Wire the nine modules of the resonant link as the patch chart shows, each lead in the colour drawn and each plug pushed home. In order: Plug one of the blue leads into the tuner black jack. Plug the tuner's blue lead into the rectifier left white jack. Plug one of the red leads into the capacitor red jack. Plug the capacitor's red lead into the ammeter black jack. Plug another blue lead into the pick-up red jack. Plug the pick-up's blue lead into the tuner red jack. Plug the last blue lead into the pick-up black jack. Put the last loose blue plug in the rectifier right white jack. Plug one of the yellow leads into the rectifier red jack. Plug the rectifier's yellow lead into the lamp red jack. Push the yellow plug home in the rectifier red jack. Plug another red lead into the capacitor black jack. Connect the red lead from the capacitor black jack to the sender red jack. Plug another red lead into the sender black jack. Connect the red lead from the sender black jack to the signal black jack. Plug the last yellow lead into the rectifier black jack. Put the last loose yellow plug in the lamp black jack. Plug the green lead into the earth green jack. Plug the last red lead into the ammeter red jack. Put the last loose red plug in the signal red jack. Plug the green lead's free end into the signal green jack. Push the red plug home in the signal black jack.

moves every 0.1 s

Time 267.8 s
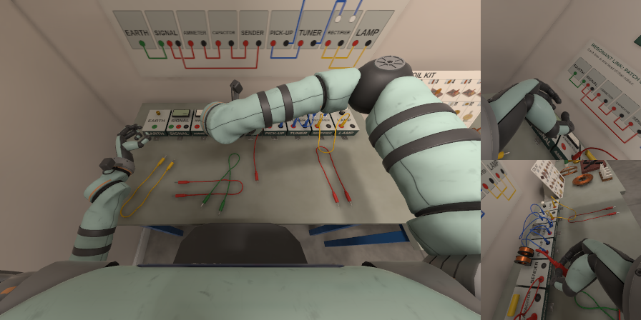C559 R509596343486555582586547483000t515530589i516547590m506538553e563546313 L430595334566500575575500434012t515477590i514443591m505463562e410616215 E500555

hold
R500499500501499500500
R496501508505494498500
R491504517510489496500
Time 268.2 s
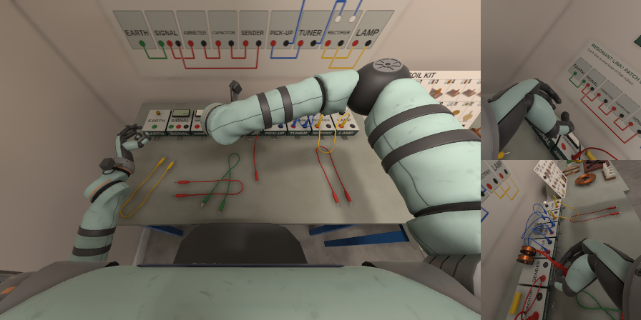C559 R508596345483552584588547488000t515530589i516547590m506538553e563548313 L430595334566500575575500434012t515477590i514443591m505463562e410616215 E500555

R489505520512487495500
R489505520512487495500
R489506519512486495500
R490507517513486495500
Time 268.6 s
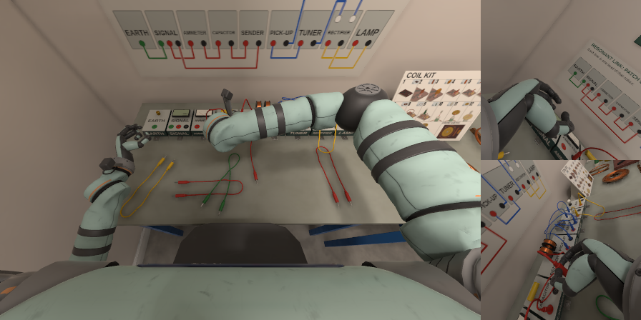C559 R502599354470540587591539513000t515530589i516547590m506538553e563559312 L430595334566500575575500434012t515477590i514443591m505463562e410616215 E500555

R491508512513486495500
R492510506513486495500
R493513501512486496500
R493515497512486496500
